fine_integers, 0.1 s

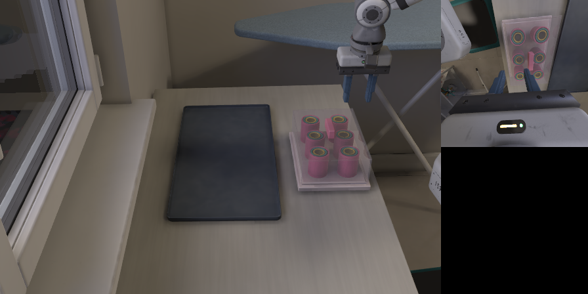R 364 -145 202, -1 -9 -100, 99 -14 1, 40. Camera 796 889 821, -8 -82 -57, -99 13 -4
36409,-14529,20248,23160,20207,-1003,4049

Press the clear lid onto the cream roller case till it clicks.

35902,-14254,20432,23195,20233,-1042,4049
